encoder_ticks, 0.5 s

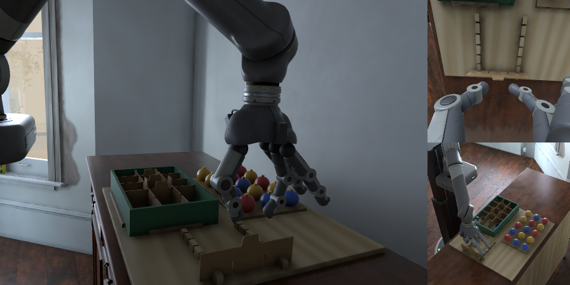R joints 40 39 1 88 -17 62 -56, 537 -386 1081, 0 0 -100, 100 1 0, 42, tips 0 -34 176, 30 125 157, 0 31 178, -30 124 157. Torso joints 904. Base. Camera 261 -821 1277, 40 90 -17, 91 -40 5
2498,2497,2057,3047,1849,2751,1414,42,0,-34,176,30,125,157,0,31,178,-30,124,157,904,0,0,2048

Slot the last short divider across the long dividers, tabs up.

2499,2522,2058,3057,1861,2707,1428,42,0,-34,176,30,125,157,0,32,178,-30,124,157,904,0,0,2048
